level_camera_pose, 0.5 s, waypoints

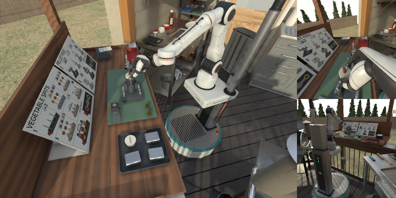R -115 538 750, -64 76 -12, -19 0 98, 29, tips 22 31 176, 22 101 178, 9 61 102, -14 57 90, -30 56 81. Base. Camera 1649, 0 71 70, 100 0 0
R471635437436576488481500598029t500500500i500500500m500500500r500500500l500500500 B500500500

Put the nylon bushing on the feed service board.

R471619437436576487481500598014t501517497i502483497m500500491r500501492l500502494
